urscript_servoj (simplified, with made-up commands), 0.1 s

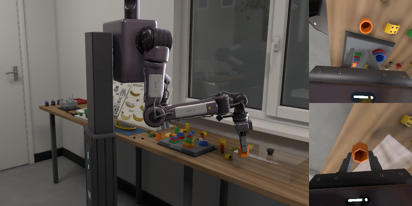R joints -6 0 22 109 -2 -93 15, 421 -377 118, 14 -10 -98, 55 83 0, 39. L joints 63 53 -105 122 -54 -32 84, 307 134 95, 8 -16 -98, 90 43 1, 30. Torso joints 826. Base. Camera -483 -1344 556, 43 88 -19, 90 -44 1
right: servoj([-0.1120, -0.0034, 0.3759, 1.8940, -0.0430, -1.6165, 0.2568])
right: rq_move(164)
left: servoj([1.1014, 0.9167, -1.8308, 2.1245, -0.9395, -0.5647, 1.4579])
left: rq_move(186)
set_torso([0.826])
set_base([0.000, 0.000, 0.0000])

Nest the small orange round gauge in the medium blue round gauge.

right: servoj([-0.1577, 0.0178, 0.2257, 1.9395, -0.0215, -1.6178, 0.3473])
right: rq_move(255)
left: servoj([1.0770, 1.0407, -1.8684, 2.1441, -0.8381, -0.5779, 1.4276])
left: rq_move(135)
set_base([0.000, 0.000, -0.0006])
